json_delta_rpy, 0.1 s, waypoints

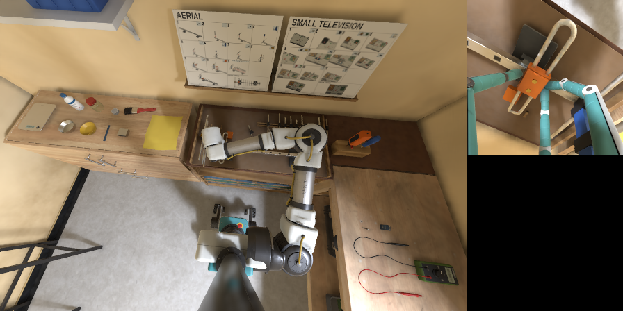R 537 127 76, 27 1 -96, 1 100 1, 27, tips 0 -50 198, 4 2 199, -5 2 199. Base. Camera 165 3 932, 36 4 -93, 10 -99 0

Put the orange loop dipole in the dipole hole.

{"arm": {"position": {"x": -0.8, "y": -1.3, "z": 2.3}, "rotation": {"roll": -0.5, "pitch": -0.1, "yaw": -0.2}, "grip": 0.26, "thumb": {"thumb_x": 0.0, "thumb_y": -18.1, "thumb_z": 0.5}, "index": {"index_x": 3.2, "index_y": 1.5, "index_z": 0.4}, "middle": {"middle_x": -2.7, "middle_y": 2.3, "middle_z": 0.0}}, "base": {"forward": 0.0, "left": 0.1, "turn_left": 0.0}}
